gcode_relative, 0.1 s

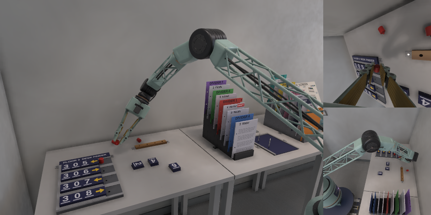R 988 271 94, -2 64 -77, -50 -67 -55, 22. Base. Camera -17 749 639, 75 -58 -31, -61 -79 0

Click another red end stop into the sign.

G91 G1 X-5.9 Y6.7 Z0.4 A2.4 B-4.2 C4.3 S0.0
